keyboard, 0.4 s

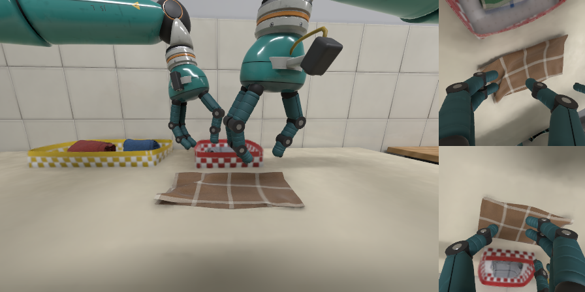R 68 54 228, -4 99 15, -96 0 -28, 44, tips 0 -31 145, 12 30 147, -12 30 146. L -40 52 319, 22 97 -6, 90 -23 -36, 45, tips 0 31 146, 12 -30 147, -12 -30 147. Base. Head -3 12. Camera 932, 0 21 98, 100 0 0

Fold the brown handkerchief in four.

R> a11 f2 e8 z3 thumb 0 -1 0 index 0 1 0 L> d13 f2 w12 k3 q7 j6 z4 thumb 0 2 0 index 0 -1 0 middle 0 -1 0
